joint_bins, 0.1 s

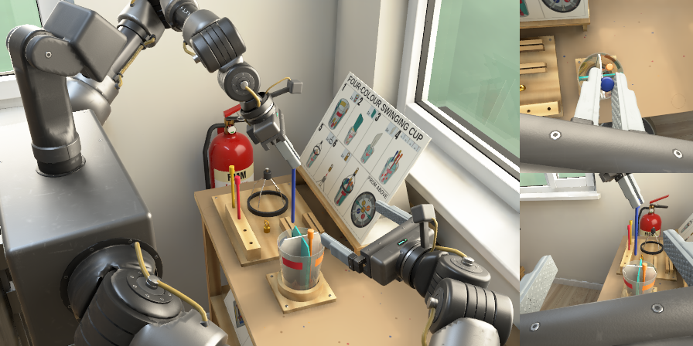R joints 56 51 -43 110 -43 42 -120, 474 -138 367, -14 99 -7, 98 15 14, 110. L joints 125 32 -104 128 -65 -4 -17, 509 142 338, 46 -22 -86, -43 -90 0, 12. Torso joints 826. Base. Camera 0 -780 947, 36 77 -52, 90 -43 -2

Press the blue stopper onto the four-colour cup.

128 128 128 128 128 128 128 255 118 127 125 129 130 115 127 1 128 128 128 128
